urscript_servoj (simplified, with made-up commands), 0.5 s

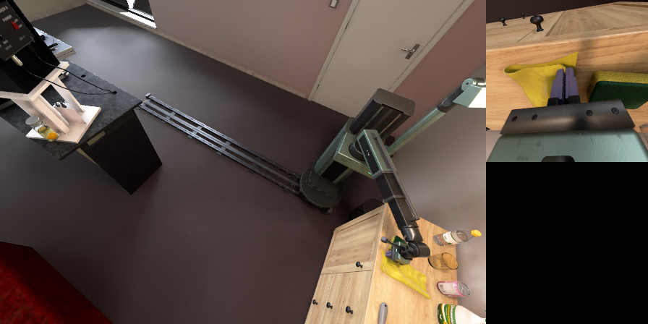R joints -31 126 126 -1 -88 -62, 614 340 825, 4 0 -100, -100 -6 -4, 2. Torso joints 538. Base. Camera 1193 -374 1937, -49 -22 -84, -52 85 8
servoj([-0.5496, 0.126, 0.126, -0.0241, -1.5340, -1.0816])
rq_move(249)
set_torso([0.538])
set_base([0.000, 0.000, 0.0000])

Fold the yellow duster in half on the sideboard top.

servoj([-0.5300, 0.107, 0.107, 0.0556, -1.3703, -0.9281])
rq_move(254)
